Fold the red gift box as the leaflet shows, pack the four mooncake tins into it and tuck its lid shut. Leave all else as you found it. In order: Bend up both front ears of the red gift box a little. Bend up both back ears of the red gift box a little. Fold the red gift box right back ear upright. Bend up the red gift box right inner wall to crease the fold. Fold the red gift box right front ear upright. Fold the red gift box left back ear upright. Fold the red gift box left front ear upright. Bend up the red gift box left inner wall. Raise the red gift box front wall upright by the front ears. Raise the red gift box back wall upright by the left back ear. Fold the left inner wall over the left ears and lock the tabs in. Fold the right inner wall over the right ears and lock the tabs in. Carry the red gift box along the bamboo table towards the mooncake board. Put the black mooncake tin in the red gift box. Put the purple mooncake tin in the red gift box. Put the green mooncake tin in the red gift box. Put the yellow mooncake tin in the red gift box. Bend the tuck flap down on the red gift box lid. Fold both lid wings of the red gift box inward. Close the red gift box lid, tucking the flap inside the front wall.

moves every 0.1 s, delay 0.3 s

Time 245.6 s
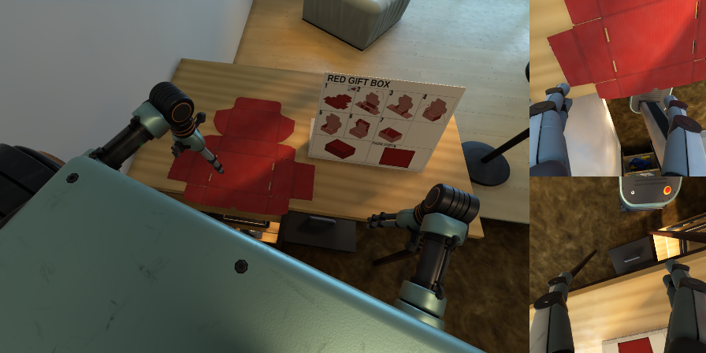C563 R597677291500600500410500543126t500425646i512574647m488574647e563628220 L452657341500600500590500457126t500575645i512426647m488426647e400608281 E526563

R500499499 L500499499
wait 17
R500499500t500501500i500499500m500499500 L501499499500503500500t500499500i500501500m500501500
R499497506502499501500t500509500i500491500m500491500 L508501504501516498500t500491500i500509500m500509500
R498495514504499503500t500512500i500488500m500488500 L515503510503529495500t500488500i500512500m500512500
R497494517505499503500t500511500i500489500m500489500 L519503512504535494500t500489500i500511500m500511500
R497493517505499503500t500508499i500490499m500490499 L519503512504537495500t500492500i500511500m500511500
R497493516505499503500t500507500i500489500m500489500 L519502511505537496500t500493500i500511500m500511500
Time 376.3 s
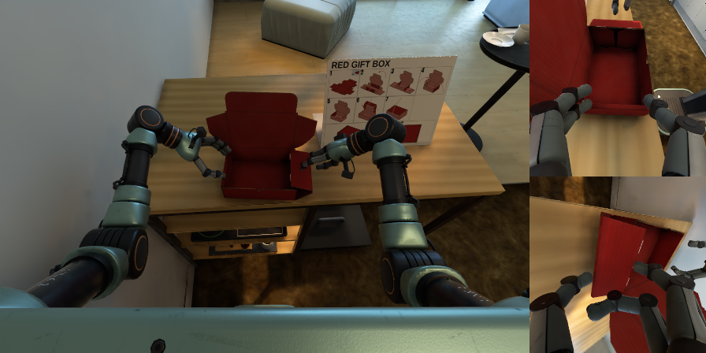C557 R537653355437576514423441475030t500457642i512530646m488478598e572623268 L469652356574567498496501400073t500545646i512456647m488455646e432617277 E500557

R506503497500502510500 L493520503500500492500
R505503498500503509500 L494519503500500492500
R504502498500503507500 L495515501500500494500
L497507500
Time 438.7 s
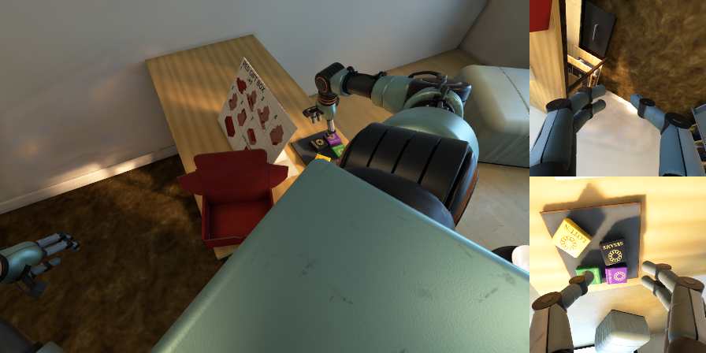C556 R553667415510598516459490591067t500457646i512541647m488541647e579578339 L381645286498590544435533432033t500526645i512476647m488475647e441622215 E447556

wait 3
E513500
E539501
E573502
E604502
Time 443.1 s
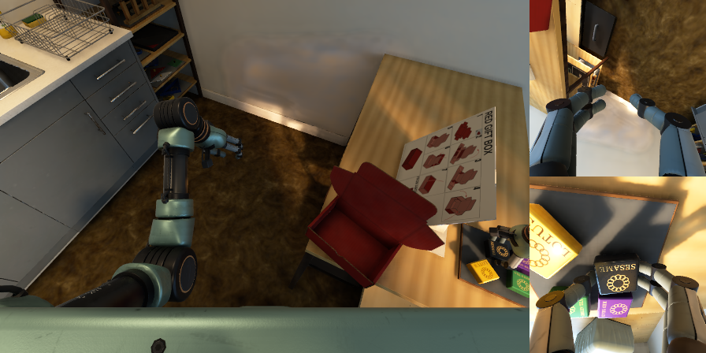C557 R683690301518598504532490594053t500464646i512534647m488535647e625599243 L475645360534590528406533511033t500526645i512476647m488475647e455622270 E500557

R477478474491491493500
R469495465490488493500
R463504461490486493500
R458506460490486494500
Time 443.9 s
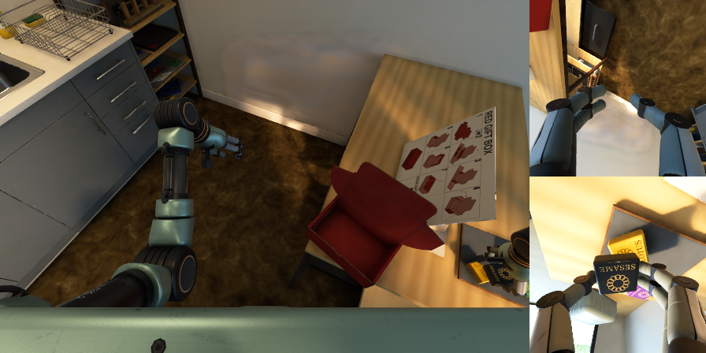C557 R663679279537593491506508600053t500464646i512534647m488534647e638572226 L475645360534590528406533511033t500526645i512476647m488475647e454622270 E500557

R441496490503502501500
R443496491502502501500
R442494494502501503500
R442492497503498504500
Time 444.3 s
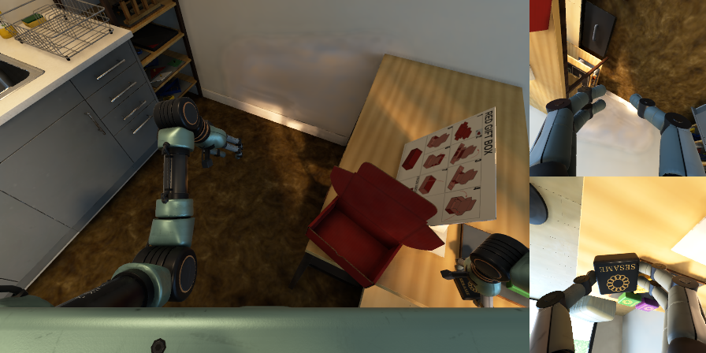C557 R638679272537592490504509600053t500464646i512534647m488534647e638572222 L475645360534590528406533511033t500526645i512476647m488475647e455622270 E500557

R443488502504494506500
R445485509506490509500
R450485520506485510500
R455486530504482509500
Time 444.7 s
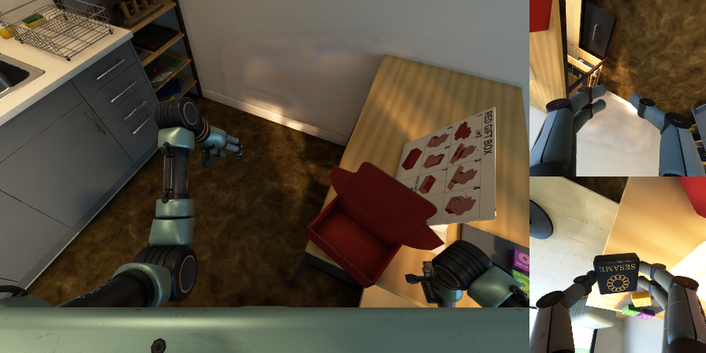C557 R612676271533594495502505600053t500464646i512534647m488534647e626591208 L475645360534590528406533511033t500526645i512476647m488475647e455622270 E500557

R461489540503480507500
R468494548502479504500
R473496550501479502500
R473496551501479502500
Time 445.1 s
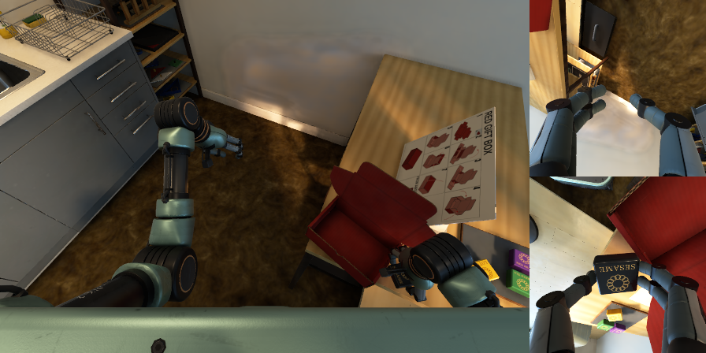C557 R591670282519598508479496598053t500464646i512534647m488534647e611606202 L475645360534590528406533511033t500526645i512476647m488475647e455622270 E500557

R473496551501479502500
R474497550501479502500
R478506544501481502500
R481517537502484503500
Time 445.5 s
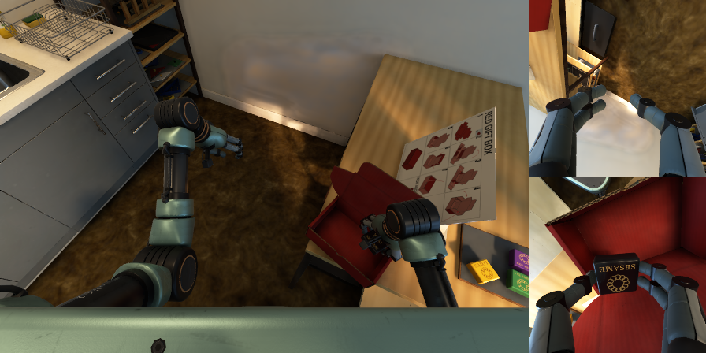C557 R579669305512598514450493586053t500464646i512534647m488534647e585626216 L475645360534590528406533511033t500526645i512476647m488475647e455621270 E500557

R488515521502491502500
R496506506
R500500499501499500500
hold
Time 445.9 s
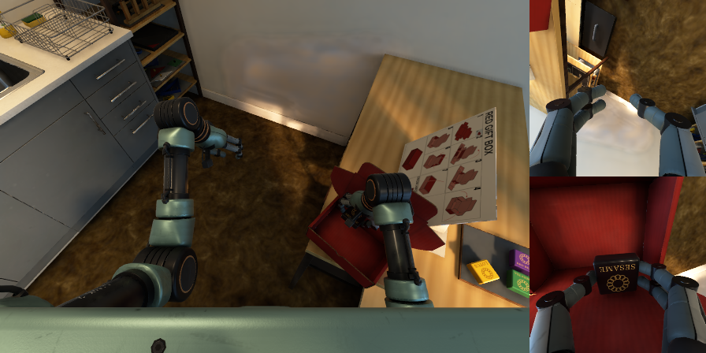C557 R569673323504598518430490570053t500464646i512534647m488534647e571631233 L475645360534590528406533511033t500526645i512476647m488475647e455622269 E500557

hold
hold
hold
hold
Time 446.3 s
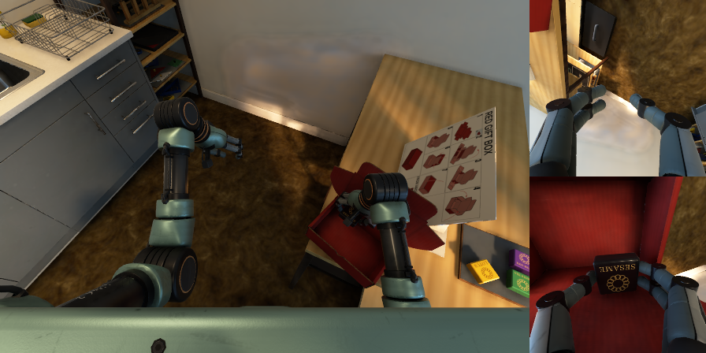C557 R569674324503598519428489569053t500464646i512534647m488534647e569631235 L475645360534590528406533511033t500526645i512476647m488475647e455622270 E500557

R500499498
R501499498
hold
hold
R497516495
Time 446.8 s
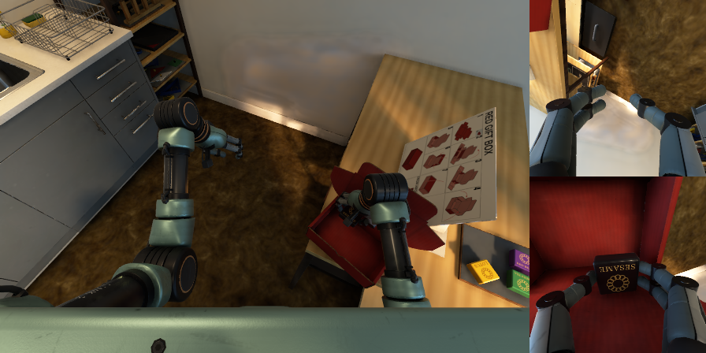C557 R569674324503598519429489569053t500464646i512534647m488534647e569631234 L475645360534590528406533511033t500526645i512476647m488475647e455622269 E500557

R496532492
R497533494
R499527498
R499520499
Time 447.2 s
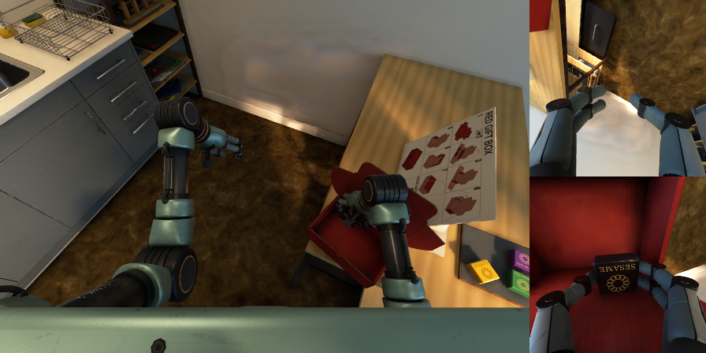C557 R569677323503598519429489569053t500464646i512534647m488534647e569631233 L475645360534590528406533511033t500526645i512476647m488475647e455622269 E500557

R499512499
R500506499
R500502499
hold
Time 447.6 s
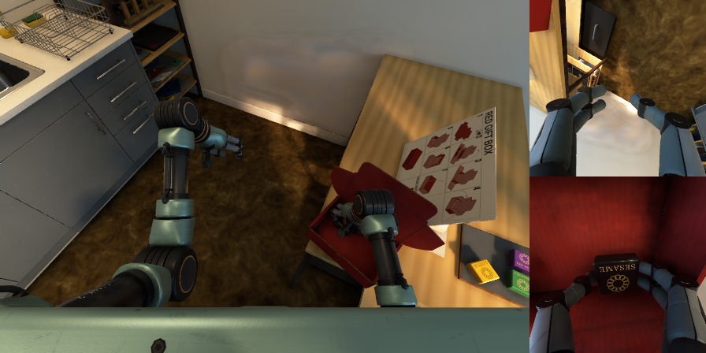C557 R568690322504598518429490569053t500464646i512534647m488534647e567631231 L475645360534590528406533511033t500526645i512476647m488475647e455622270 E500557

hold
Rt500506499i500495499m500496499
Rt500499500i500499500m500499500
Rt500498500i500501500m500501500
Rt500497500i500503500m500503500
Rt500497500i500504500m500504500
hold
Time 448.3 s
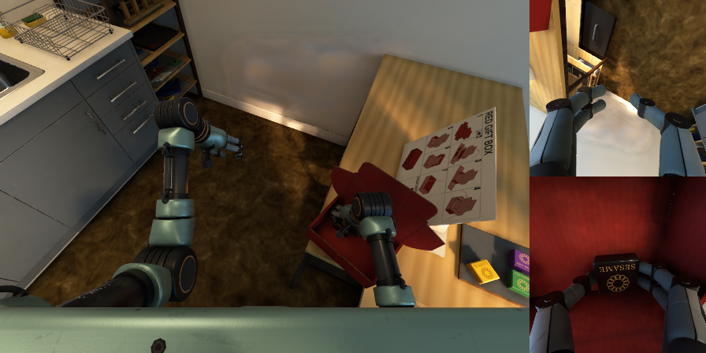C557 R568692322504598519429489569055t500463646i512535647m488535647e567631231 L475645360534590528406533511033t500526645i512476647m488475647e455622270 E500557

hold
hold
R500496499
R500490499
R500478499
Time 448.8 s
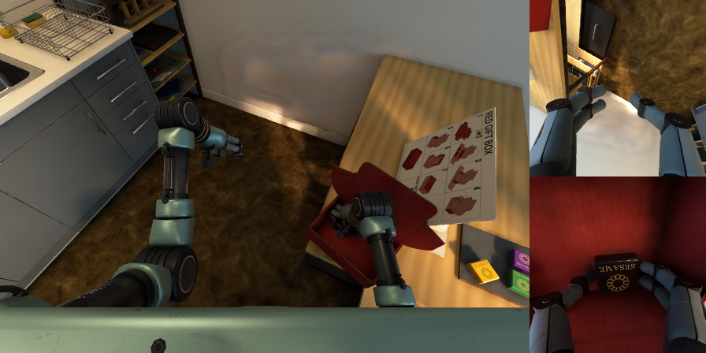C557 R568691322503598519429489569062t500460646i512539647m488539647e567631231 L475645360534590528406533511033t500526645i512476647m488475647e455622270 E500557

R500466499
R500454498499500500500
R501444497497500500500t500501500
R508451485494499500500
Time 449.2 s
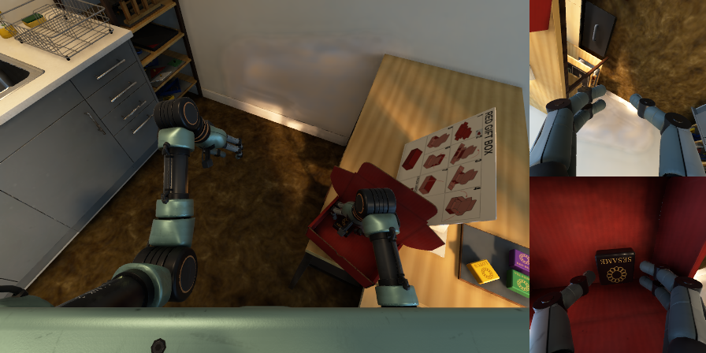C557 R568685322503598519429489569062t500459646i512539647m488539647e567631231 L475645360534590528406533511033t500526645i512476647m488475647e455622270 E500557

R519472466493498501500
R528492451492497501500
R532503445492497501500
R530509448493497502500
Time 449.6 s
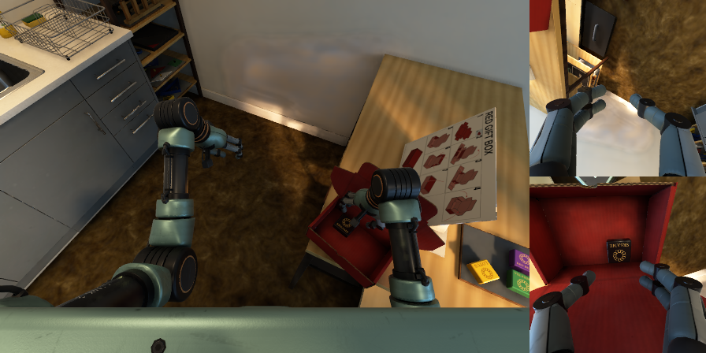C557 R571664317503599513428493569062t500460646i512539647m488539647e573631234 L475645360535590528406533511033t500526645i512476647m488475647e456622269 E500557

R528510451493497502500
R527509456493497501500
R530511461491497501500
R535513462490496501500
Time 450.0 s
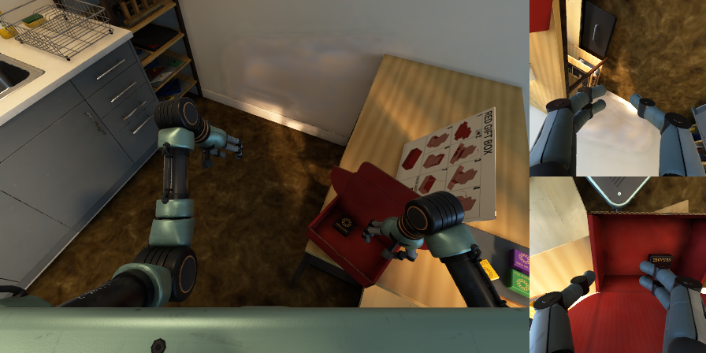C557 R584666294501600502425499566062t500460646i512539647m488539647e602618219 L475645360534590528406533511033t500526645i512476647m488475647e455622270 E500557

R541514464489495502500
R546516466487495502500
R551516471488495502500
R554515475489495503500
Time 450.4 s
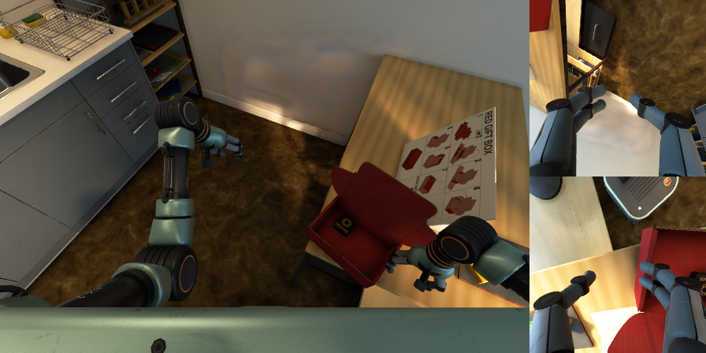C557 R598672276500599489421507561062t500460646i512539647m488539647e630589216 L475645360534590528406533511033t500526645i512476647m488475647e455622270 E500557

R558512487493497505500
R560507501499501507500
R563503510503502508500
R563501515505503508500
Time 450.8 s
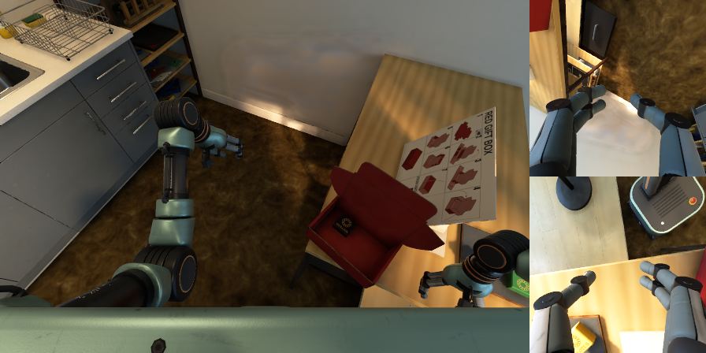C557 R621680265496596472417513554062t500460646i512539647m488539647e639568226 L475645360534590528406533511033t500526645i512476647m488475647e455622270 E500557

R558500516508502504500
R555497518511500497500
R554493521513498490500
R555491523515497486500
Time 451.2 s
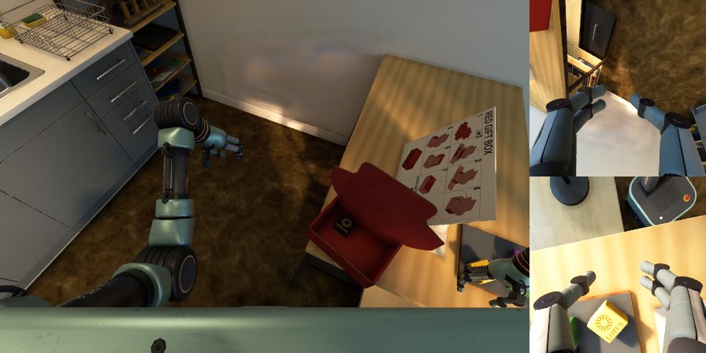C557 R649681270484596477418500557062t500460646i512539647m488539647e638572226 L475645360534590528406533511033t500526645i512476647m488475647e455622270 E500557

R554491524517497484500
R554491524517497483500
R553492523516497484500
R551493523515497486500
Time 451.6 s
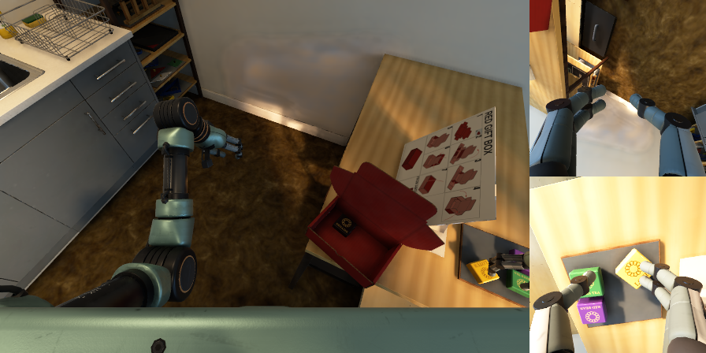C557 R674679281499600497416500555062t500460646i512539647m488539647e638574228 L475645360534590528406533511033t500526645i512476647m488475647e454622270 E500557

R533496515510498491500
R512498506
R500499501501500498500
hold
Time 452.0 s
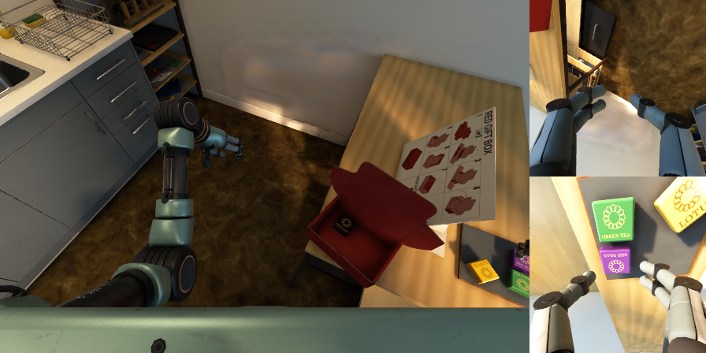C557 R697676291518596520415506552062t500460646i512539647m488539647e636580231 L475645360534590528406533511033t500526645i512476647m488475647e454622270 E500557

hold
hold
hold
hold
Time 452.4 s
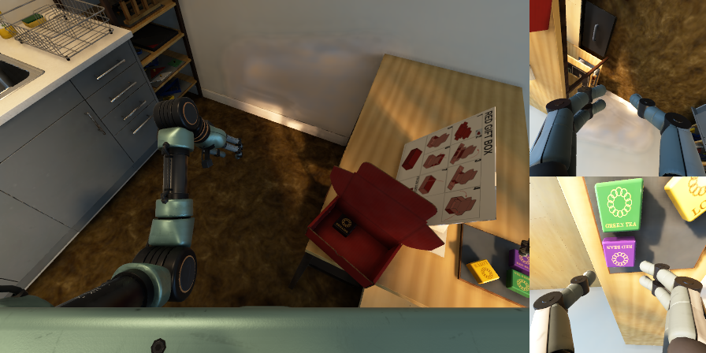C557 R698676292521596521415507552062t500460646i512539647m488539647e635582231 L475645360534590528406533511033t500526645i512476647m488475647e454622270 E500557

R498498499
R497498499
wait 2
R498510498t500498500i500503500m500502500
R498522497
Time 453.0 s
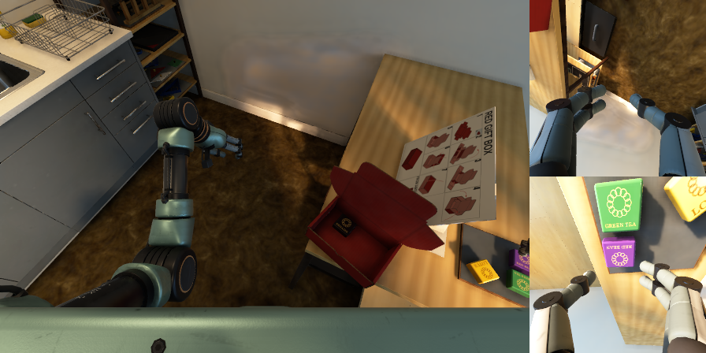C557 R698676292521596521415507552062t500460646i512539647m488539647e635581231 L475645360534590528406533511033t500526645i512476647m488475647e454622270 E500557

R498525498t500498500m500502500
R498523499i500501500
R498518499t500499500m500501500
R499511499
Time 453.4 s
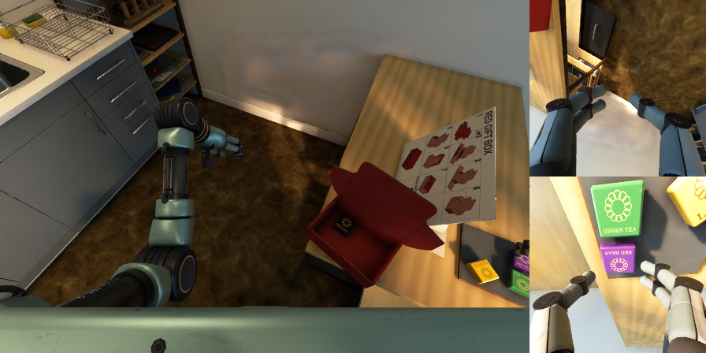C557 R698681292520596521415507552064t500459646i512540647m488540647e633587233 L475645360534590528406533511033t500526645i512476647m488475647e454622270 E500557

R499504499
hold
hold
hold
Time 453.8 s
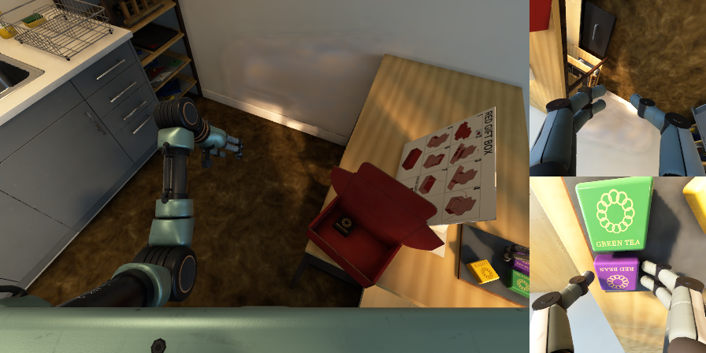C557 R697690292520596521415506552066t500458646i512541647m488541647e628595239 L475645360534590528406533511033t500526645i512476647m488475647e454622270 E500557

Rt500508500i500492500m500492500
Rt500512500i500488500m500488500
Rt500512500m500488500
Rt500498500i500488500m500501500
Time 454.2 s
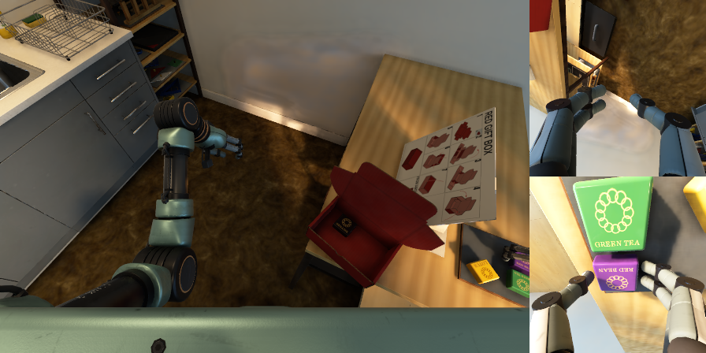C557 R697690292520596522415506552066t500458646i512540646m488541647e628595240 L475645360534590528406533511033t500526645i512476647m488475647e455622270 E500557

Rt500504499i500498500m500497499
Rt500510498i500496499m500494499
Rt500515497i500495499m500491499
Ri500493499m500492499
R500496498i500492499m500491498
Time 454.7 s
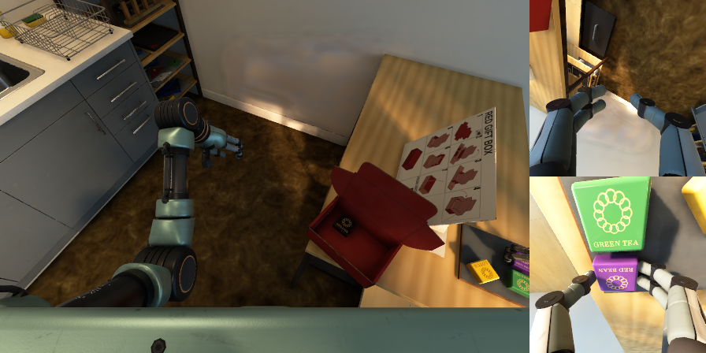C557 R697690292520596522415506552055t500462646i512534647m488535647e628595240 L475645360534590528406533511033t500526645i512476647m488475647e455622270 E500557

R500491498
R498482500495500496500i500491499
R496472500485499491500
R489470497482500489500
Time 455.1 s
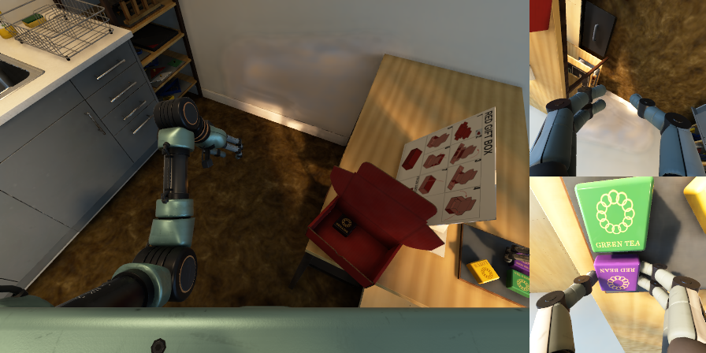C557 R697689292520596521415506552053t500465645i512535646m488535647e628595239 L475645360534590528406533511033t500526645i512476647m488475647e455622270 E500557

R477476492485501489500
R467485488489501491500
R459492484494501493500
R453498482498500495500
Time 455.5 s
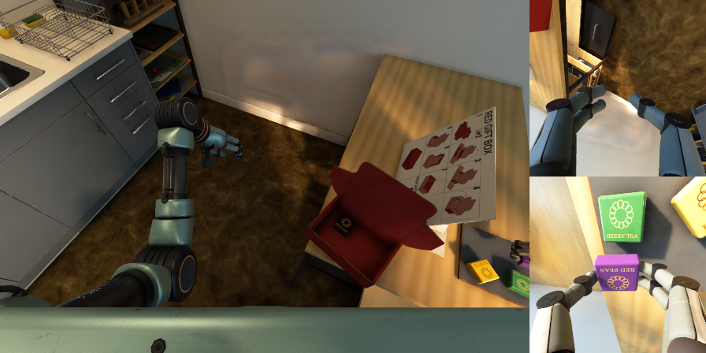C557 R694679291533594502417527548053t500465645i512535646m488535646e632588234 L475645360534590528406533511033t500526645i512476647m488475647e454622270 E500557

R448502480500500497500
R445503478500501498500
R443501479501502498500
R442500481503504498500
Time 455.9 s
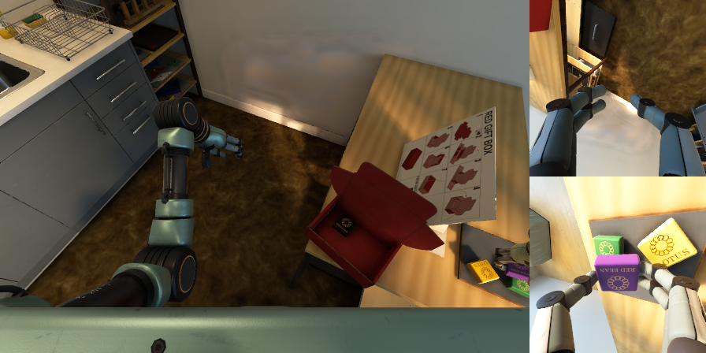C557 R676677284543590495421540545053t500465645i512535646m488535646e637576226 L475645360534590528406533511033t500526645i512476647m488475647e454622270 E500557

R442498485505507500500
R441495489507509501500
R443494492509510502500
R441493494510511502500
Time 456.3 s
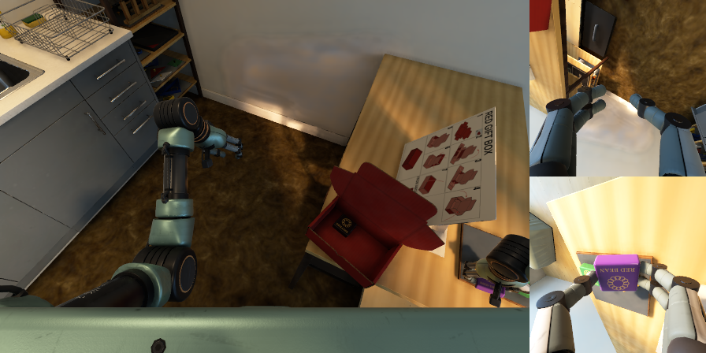C557 R652678275546589496424542550053t500465645i512535646m488535646e639567226 L475645360534590528406533511033t500526645i512476647m488475647e455622270 E500557

R442492498510508504500
R444490504510504506500
R445488512510500508500
R449487519509495510500
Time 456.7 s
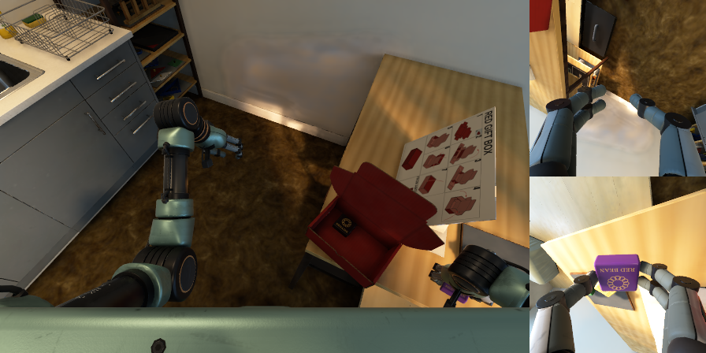C557 R626676273543590501432532566053t500465645i512535646m488535646e634579214 L475645360534590528406533511033t500526645i512476647m488475647e455622270 E500557

R455488526507495509500
R463491530505498506500
R467492535504500503500
R472494537502502501500
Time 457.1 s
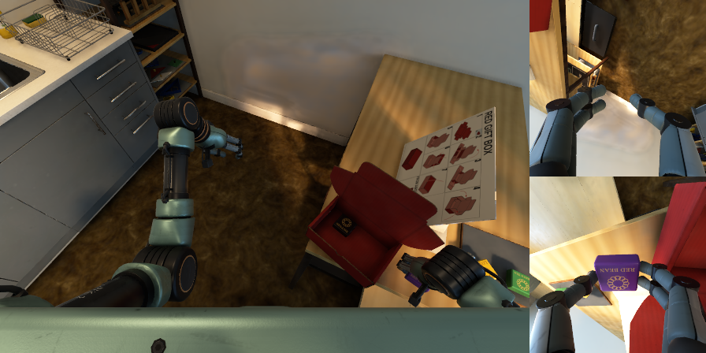C557 R603671280531594515427513567053t500465645i512535646m488535646e621594203 L475645360534590528406533511033t500526645i512476647m488475647e455622270 E500557

R474497539501504500500
R476508537500504501500
R480519531498503503500
R488515518
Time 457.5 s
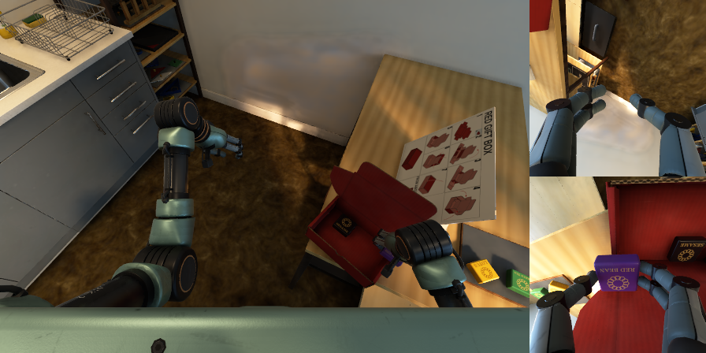C557 R590668296527594519428507569053t500465645i512535646m488535646e594619206 L475645360534590528406533511033t500526645i512476647m488475647e455622270 E500557

R496505506500501501500
hold
hold
hold
